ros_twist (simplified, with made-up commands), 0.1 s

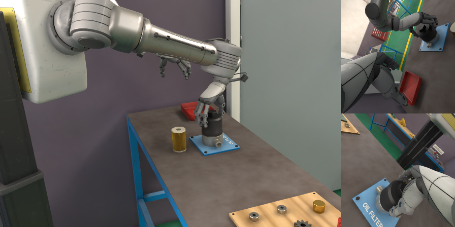R 603 -195 104, 0 0 -100, -99 17 0, 79, tips 11 2 134, 26 96 136, 7 99 135, -12 95 131. L 678 66 232, 34 18 -93, -47 88 0, 94, tips 10 4 134, 25 -106 136, 6 -107 135, -11 -107 131. Base. Camera -409 -979 624, 66 66 -35, 69 -72 -6

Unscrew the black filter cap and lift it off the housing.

right_twist: {linear: {x: -0.002, y: 0.001, z: 0.005}, angular: {x: 0.00, y: 0.00, z: -0.71}}
right_gripper: {position: 0.087}
right_thumb: {thumb_x: -0.005, thumb_y: -0.038, thumb_z: -0.001}
right_index: {index_x: -0.005, index_y: 0.034, index_z: 0.000}
right_middle: {middle_x: 0.000, middle_y: 0.029, middle_z: 0.000}
right_ring: {ring_x: 0.000, ring_y: 0.046, ring_z: 0.000}
left_twist: {linear: {x: 0.000, y: 0.000, z: 0.000}, angular: {x: 0.00, y: 0.00, z: 0.00}}
left_gripper: {position: 0.094}
left_thumb: {thumb_x: 0.000, thumb_y: 0.000, thumb_z: 0.000}
left_index: {index_x: 0.000, index_y: 0.000, index_z: 0.000}
left_middle: {middle_x: 0.000, middle_y: 0.000, middle_z: 0.000}
left_ring: {ring_x: 0.000, ring_y: 0.000, ring_z: 0.000}
cmd_vel: {linear: {x: 0.000, y: 0.000}, angular: {z: 0.00}}
